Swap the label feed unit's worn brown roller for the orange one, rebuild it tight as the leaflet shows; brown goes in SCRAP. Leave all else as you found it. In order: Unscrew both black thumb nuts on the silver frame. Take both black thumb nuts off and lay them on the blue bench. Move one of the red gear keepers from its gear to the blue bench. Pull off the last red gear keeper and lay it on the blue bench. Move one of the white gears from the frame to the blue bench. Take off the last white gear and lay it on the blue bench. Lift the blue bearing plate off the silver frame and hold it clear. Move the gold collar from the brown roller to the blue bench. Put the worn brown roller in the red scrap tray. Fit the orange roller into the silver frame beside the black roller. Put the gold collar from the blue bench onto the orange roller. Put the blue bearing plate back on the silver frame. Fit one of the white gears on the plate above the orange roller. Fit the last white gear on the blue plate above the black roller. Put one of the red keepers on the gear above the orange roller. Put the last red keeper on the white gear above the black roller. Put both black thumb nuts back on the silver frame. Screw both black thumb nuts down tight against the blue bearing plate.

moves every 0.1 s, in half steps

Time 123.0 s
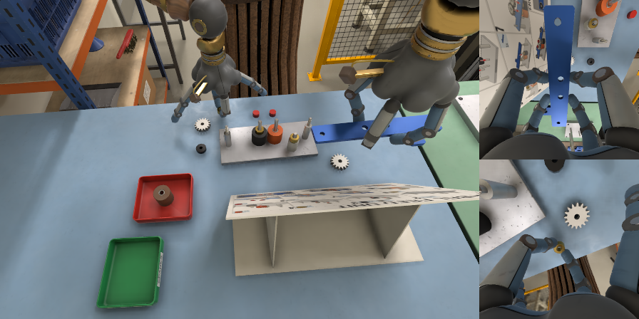C558 R482646387500600500464500593018t500482679i639500663m500519679r361500663e396540434 L567604333500600500422500562055t500538679i537499678m501463678r463501678e594551433

R552418468t500508496i492500506r508500506e524504463
R573414455i492500505r508500505e546512446
R592422443i492500505r508500505e569520432
R605434437i492500505r508500505e587524424
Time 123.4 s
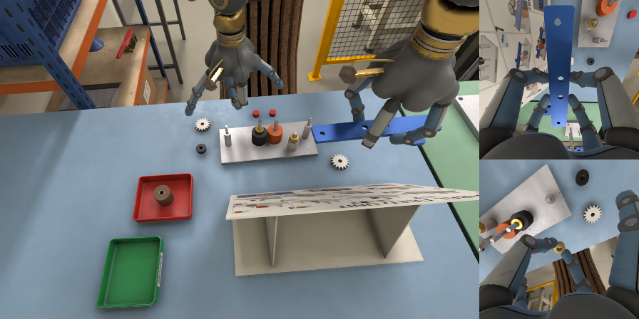C558 R496629377500600501464500593018t500482679i630500669m500519679r370500669e405542424 L567604333500600500422500562055t500538679i537499678m501463678r463501678e594551433

R606456435i492500504r508500505e595522427
R599474440498498499500i492500504r508500504e594514433
R579490454i493500504r509500504
R555500470
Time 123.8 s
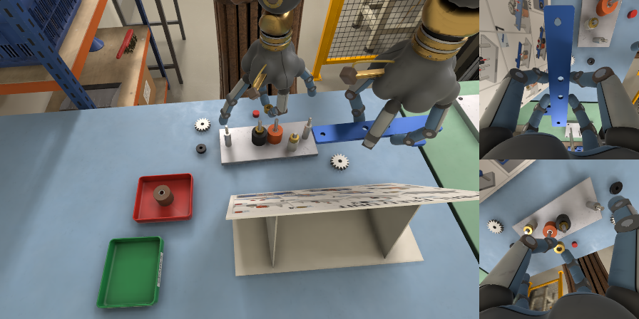C558 R517622364500600501463499593018t500482679i620500674m500519679r380500675e424545409 L568604333500600500422500562055t500538679i537499678m501463678r463501678e594551433

R531508483i495500503r504500502
R513512494
R503510499
hold
